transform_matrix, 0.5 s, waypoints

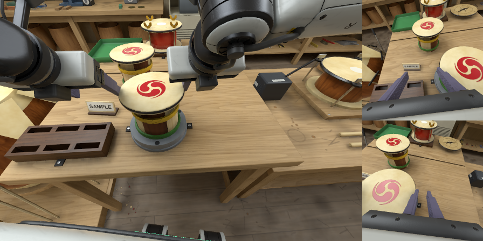R 478 10 172, 62 14 -77, 23 -97 1, 27. L 421 259 175, 62 15 -77, 21 -98 -3, 97. Base. Head 6 49. Camera 147 8 403, 65 6 -76, 10 -100 0
right matrix: 0.748 0.227 0.624 0.478 0.179 -0.974 0.140 0.010 0.640 0.007 -0.769 0.172; gripper: 0.027
left matrix: 0.754 0.208 0.623 0.421 0.142 -0.978 0.155 0.259 0.641 -0.029 -0.767 0.175; gripper: 0.097
base: 0.000 0.000 0.000
head: 0.098 0.859

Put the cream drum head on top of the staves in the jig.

right matrix: 0.745 0.236 0.624 0.479 0.185 -0.972 0.148 0.000 0.641 0.005 -0.767 0.175; gripper: 0.030
left matrix: 0.754 0.208 0.624 0.418 0.142 -0.978 0.154 0.269 0.642 -0.028 -0.766 0.177; gripper: 0.100
